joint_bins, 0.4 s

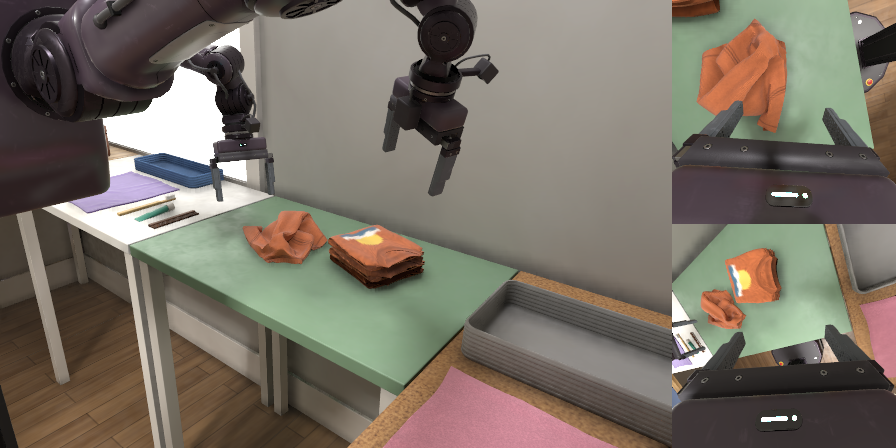R joints 2 111 4 104 -71 34 133, 447 -414 289, 21 29 -93, -30 -89 -34, 110. L joints 101 23 -112 87 -62 22 43, 502 40 127, -11 -24 -97, -92 40 0, 110. Torso joints 733. Base. Camera -191 -777 482, 72 58 -38, 63 -78 2

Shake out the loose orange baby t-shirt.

192 88 76 137 126 132 120 255 128 128 128 128 128 128 128 255 128 128 128 128
